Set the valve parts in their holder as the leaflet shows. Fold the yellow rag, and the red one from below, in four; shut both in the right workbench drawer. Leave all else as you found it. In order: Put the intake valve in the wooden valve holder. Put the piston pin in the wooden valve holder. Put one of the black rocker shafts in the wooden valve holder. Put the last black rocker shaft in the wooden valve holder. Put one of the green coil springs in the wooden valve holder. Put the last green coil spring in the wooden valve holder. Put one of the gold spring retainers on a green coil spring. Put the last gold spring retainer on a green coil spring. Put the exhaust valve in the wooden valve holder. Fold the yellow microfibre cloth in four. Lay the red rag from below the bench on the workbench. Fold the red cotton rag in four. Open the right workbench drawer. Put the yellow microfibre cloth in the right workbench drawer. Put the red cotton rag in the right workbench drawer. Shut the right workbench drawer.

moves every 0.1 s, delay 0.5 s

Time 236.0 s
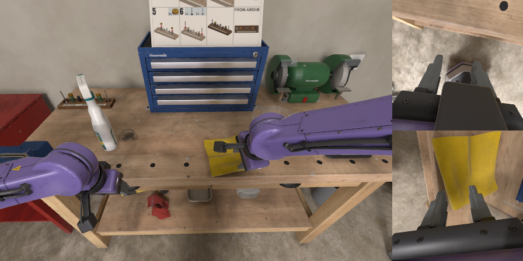C542 R534609338495588546473454585039e582512261 L442617316499594534600500503051e371557255 E500542

R510499489500481489504e521507493
R511499488500481489500e525511495
R511499488500481490500e530516496
R511499488500481490500e533521498
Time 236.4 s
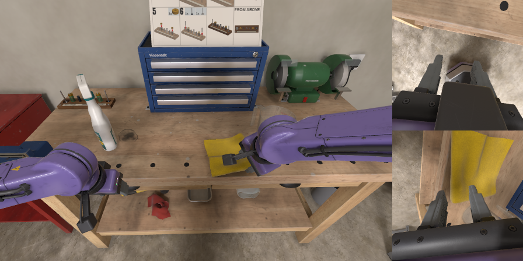C542 R537608335495589545453458578039e588513259 L442617316499594534600500503051e371557255 E500542

R511499488500481490500e533524498
R511499489500481490503e532526498
R510499489500481490500e530527498
R510499489500481490500e529528498
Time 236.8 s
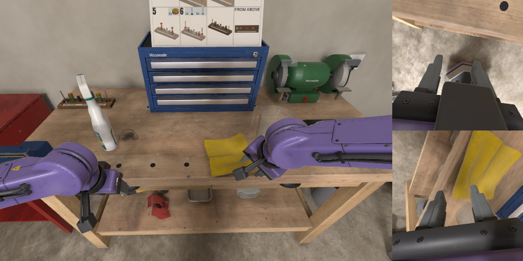C542 R541608330496589545430466563043e598517257 L442617316499594534600500503051e371557255 E500542

R511499488500481489500e527528497
R511499488500481489500e526529497
R511499488500481489503e524529496
R511499489500481490500e522530496
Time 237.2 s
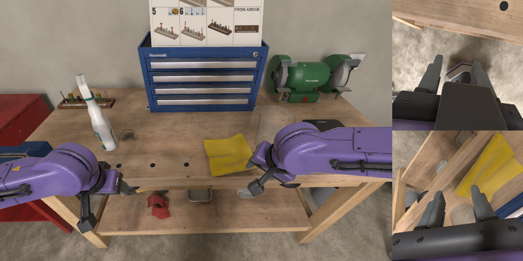C542 R544607327496590544416473548046e606523256 L442617316499594534600500503051e371557255 E500542

R511499489500481490500e520530495
R510499490500483491500e517529496
R508499491500485492500e514526496
R506499493500489494500e510519497
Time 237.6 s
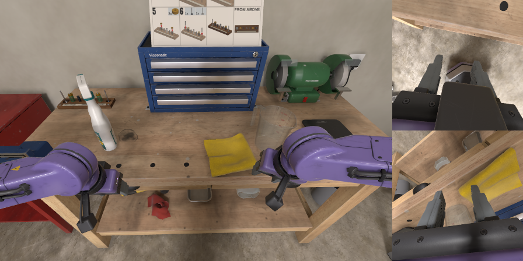C542 R548607323497590543405484528049e616532255 L442616316499594534600500503051e371557255 E500542

R505499495500492495500
R503500497500495497500
hold
hold
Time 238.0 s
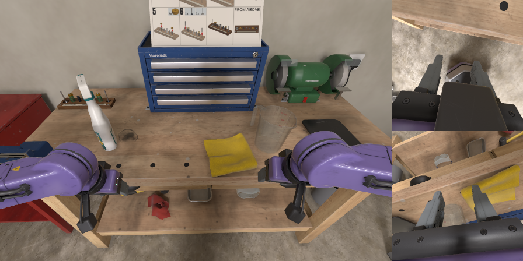C542 R551607319498590543400495505049e624545253 L442617316499594534600500503051e371557255 E500542

hold
hold
R500502500 L500502500
R500506500e500506500 L500506500e500506500
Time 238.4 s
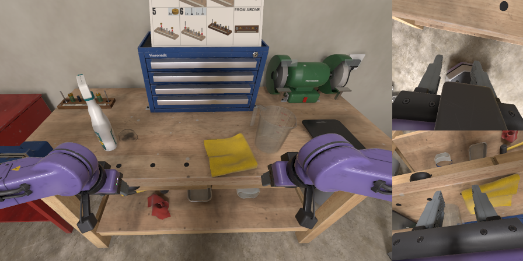C542 R553607318499590543400500498049e626548253 L442617316499594534600500503051e371557255 E500542

R500511500e500511500 L500511500e500511500
R500516500e500517500 L500516500e500518500
R500521500e500521500 L500521500e500521500
R500526500e500524501 L500526500e500524500
R500531500e500526501 L500531500e500526501
R500531500e500527501 L500531500e500527501
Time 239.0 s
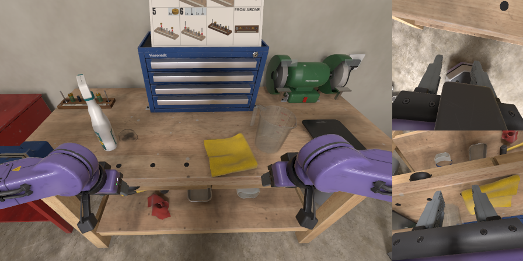C542 R553607318499590543400500497049e626549253 L442617316499594534600500503051e371558255 E500542

R500529500e500527501 L500529500e500527500
R500526500e500526500 L500526500e500527500
R500526500e500526500 L500525500e500526500
R500525500e500526500 L500525500e500526500
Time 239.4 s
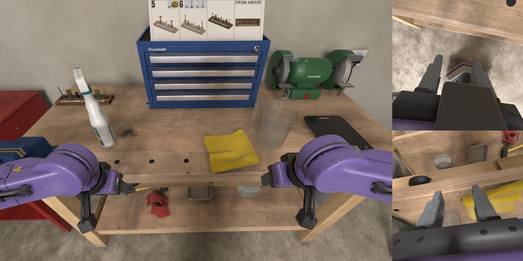C542 R553607318499590543400500497049e626548253 L442617316499594534600500503051e371557255 E500542

R500526500e500526500 L500526500e500526500
R500525500e500526500 L500526500e500526500
R500525500e500526500 L500525499e500526500
R500524500e500525500 L500525499e500525499
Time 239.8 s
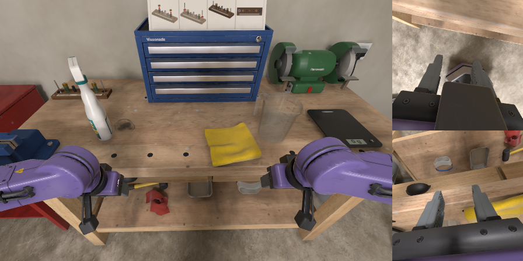C542 R553608318499590543400500497049e626549253 L442618316499594534600500503051e371559255 E500542

R500525500e500525500 L500524500e500525500
R500525500e500525500 L500525500e500525500
R500525500e500525500 L500525500e500525500
R500525500e500525500 L500525500e500525500
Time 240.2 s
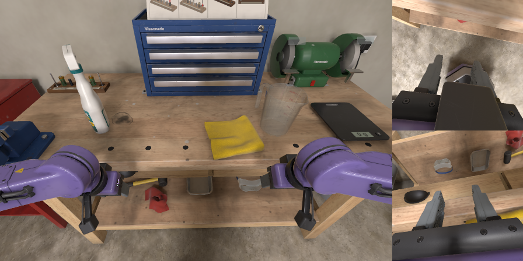C542 R553609318499590543400500497049e626548253 L442618316499594534600500503051e371558255 E500542

R500525499e500525500 L500525500e500525500
R500525499e500525500 L500525500e500525500
R500525500e500525500 L500525500e500525500
R500525500e500525500 L500525500e500525500
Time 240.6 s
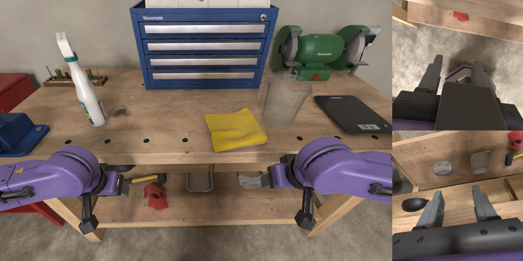C542 R553608318499590543400500497049e626549253 L442618316499594534600500503051e371559255 E500542

R500525500e500525500 L500525500e500525500
R500524500e500525500 L500524500e500525500
R500525500e500525500 L500525500e500525500
R500524500e500525500 L500524500e500525500
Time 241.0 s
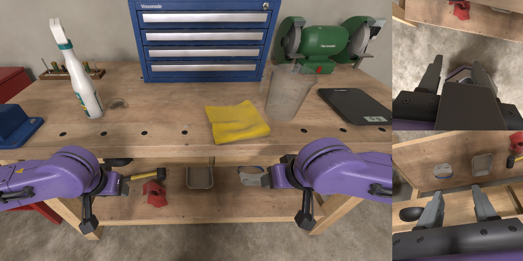C542 R553609318499590543400500497049e626550253 L442619316499594534600500503051e371559255 E500542

R500525500e500525500 L500525500e500525500
R500525500e500525500 L500525500e500525500
R500524500e500525500 L500524500e500525500
R500525500e500525500 L500524500e500525500
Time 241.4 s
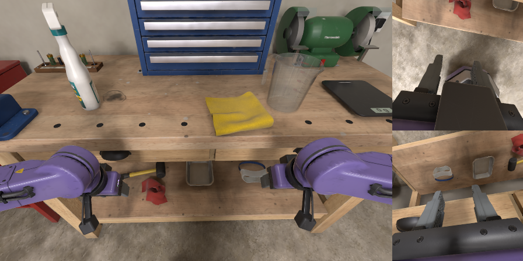C542 R553609318499590543400500497049e626550253 L442619316499594534600500503051e371559255 E500542

R500524500e500525500 L500524500e500525500
R500524500e500525500 L500525500e500525500
R500524500e500525500 L500525500e500525500
R500524500e500524500 L500524500e500524499
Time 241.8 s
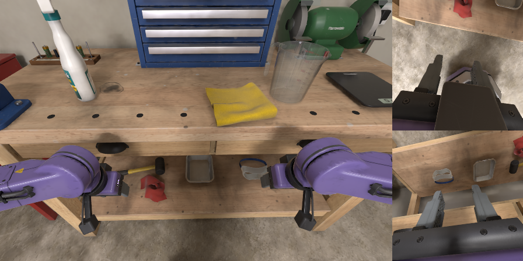C542 R553609318499590543400500497049e626549253 L442619316499594534600500503051e371558255 E500542

R500521500e500524499 L500521500e500523499
R500516500e499521498 L500516500e500521499
R500510500e500515499 L500510500
L500505500
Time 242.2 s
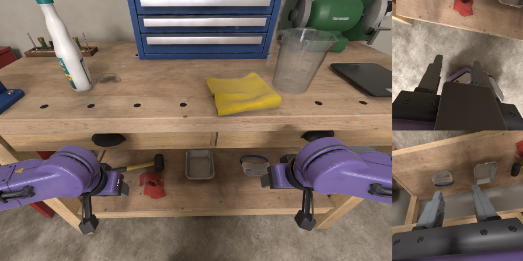C542 R553608318499590543400500497049e626550253 L442618316499594534600500503051e371559255 E500542

hold
hold
R500502500
R500504500e500503500 L500503500e500504500
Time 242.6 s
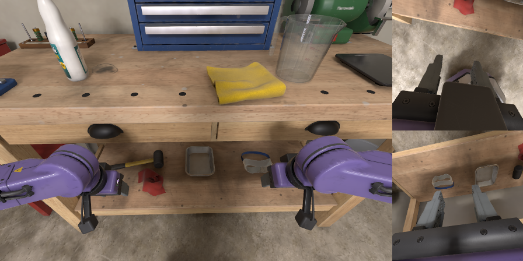C542 R553607318499590543400500497049e626549253 L442617316499594534600500503051e371558255 E500542

R500508500e500507500 L500507500e500508500
R500513500e500513500 L500513500e500513500
R500518500e500518500 L500519500e500518500
R500523500e500522500 L500524500e500522500
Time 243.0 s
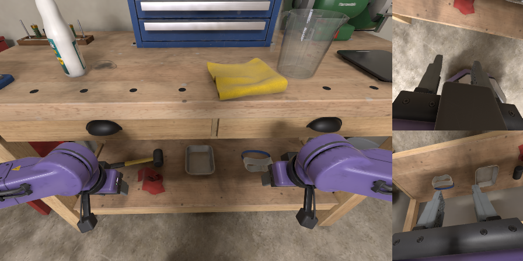C542 R553607318499590543400500497049e626548253 L442617316499594534600500503051e371557255 E500542

R500528500e500525501 L500529500e500526500
R500530500e500526501 L500530500e500527501
R500529500e500526501 L500529500e500526500
R500529499e500526500 L500528500e500526500
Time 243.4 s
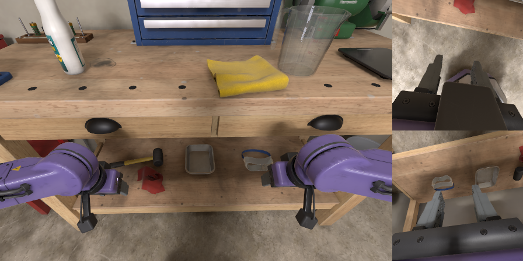C542 R553607318499590543400500497049e626548253 L442617316499594534600500503051e371557255 E500542

R500528499e500527500 L500527499e500527500
R500526500e500527500 L500526499e500527500
R500526500e500527500 L500526500e500527500
R500525500e500526500 L500526500e500526500
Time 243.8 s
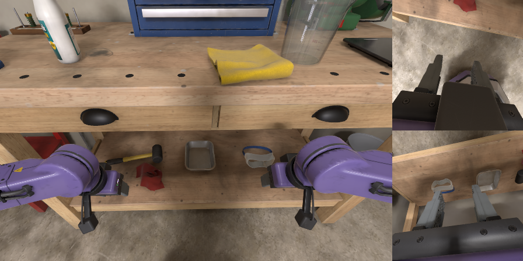C542 R553608318499590543400500497049e626547253 L442618316499594534600500503051e371556255 E500542

R500525500e500526500 L500525500e500526500
R500526500e500526500 L500526500e500526500
R500527500e500526500 L500526500e500526500
R500527500e500526500 L500527500e500526500
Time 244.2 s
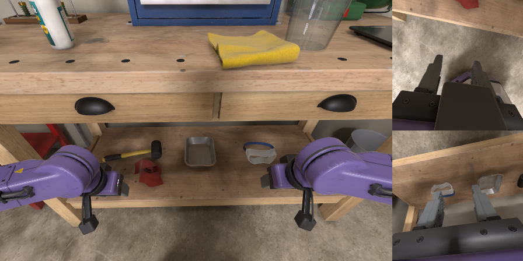C542 R553608318499590543400500497049e626548253 L442618316499594534600500503051e371558255 E500542

R500526500e500526500 L500526500e500526500
R500525500e500526500 L500525500e500526500
R500525500e500526500 L500525500e500526500
R500526500e500526500 L500526500e500526500
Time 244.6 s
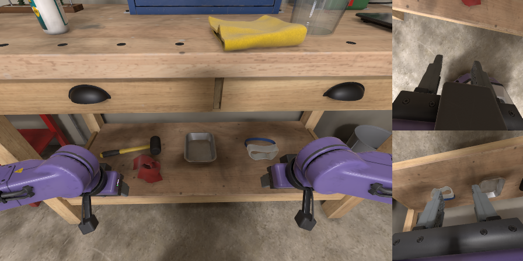C542 R553608318499590543400500497049e626548253 L442618316499594534600500503051e371558255 E500542

R500526500e500526500 L500526500e500526500
R500525500e500526500 L500526500e500526500
R500526500e500526500 L500526500e500526500
R500526500e500526500 L500527500e500526500
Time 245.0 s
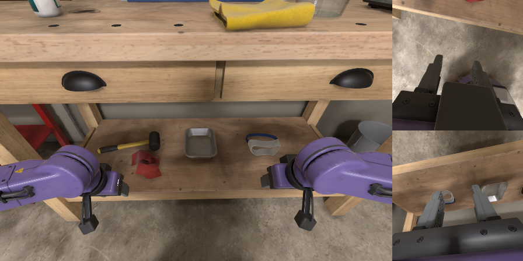C542 R553608318499590543400500497049e626547253 L442618316499594534600500503051e371556255 E500542

R500527500e500526500 L500527500e500526500
R500526500e500526500 L500526500e500526500
R500526500e500526500 L500526500e500526500
R500526500e500526500 L500525500e500526500
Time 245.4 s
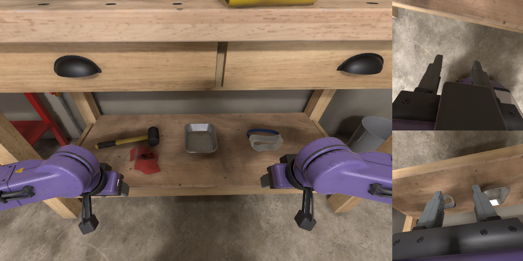C542 R553608318499590543400500497049e626548253 L442618316499594534600500503051e371558255 E500542

R500525500e500526500 L500525500e500526500
R500525500e500526500 L500525500e500526500
R500524500e500526500 L500525500e500526500
R500523500e500525499 L500523500e500525499
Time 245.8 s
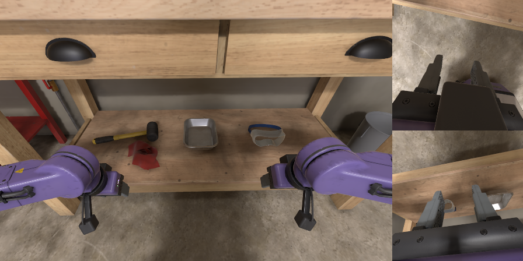C542 R553608318499590543400500497049e626548253 L442618316499594534600500503051e371557255 E500542

R500519500e500524498 L500519500e500524499
R500514500e500518499 L500513500e500518499
L500507500
hold
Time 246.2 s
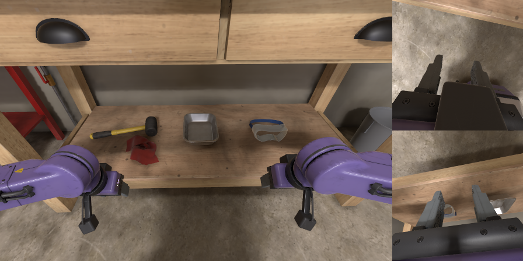C542 R553608318499590543400500497049e626548253 L442618316499594534600500503051e371557255 E500542

hold
E501500
E511492
E529480
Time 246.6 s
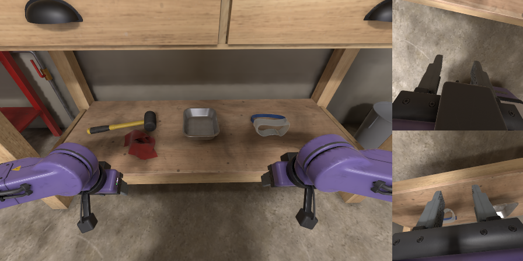C542 R553607318499590543400500497049e626548253 L442616316499594534600500503051e371557255 E500542

E542470
E540472
hold
hold
hold
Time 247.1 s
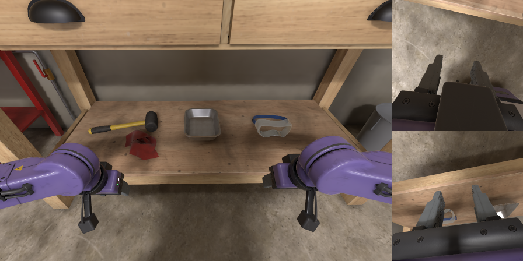C541 R556607316500590543400500501049e627549248 L446617318500594534600500499051e372558259 E502541

hold
hold
hold
hold
